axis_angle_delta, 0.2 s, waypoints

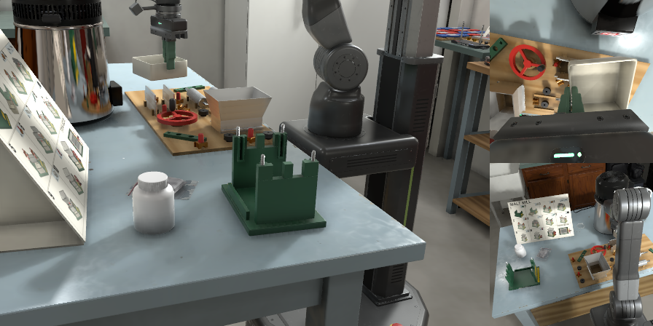R 470 -171 964, 0 -1 -100, 27 -96 1, 2. Base. Camera 823 1241 1256, -35 -86 -36, -93 37 3

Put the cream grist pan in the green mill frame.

position: -0.6 5.4 0.5; rotation: 0.12 0.00 0.99 6.1; gripper: 0.0
base: 0.0 0.0 0.0
